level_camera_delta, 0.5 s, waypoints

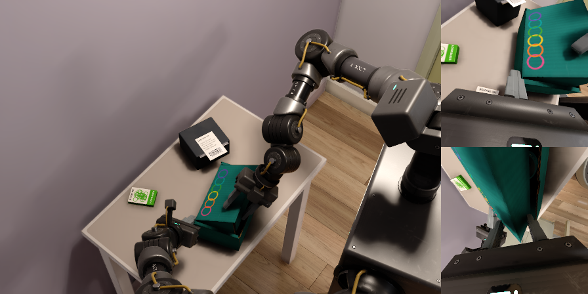R 27 1434 796, -56 79 -25, 82 49 -31, 50. L -97 1488 792, 35 64 68, 91 -7 -41, 0. Base. Camera 1558, -1 82 57, 100 1 0

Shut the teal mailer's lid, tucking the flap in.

R502511499493500481499 L500500500500500500500 B500500500
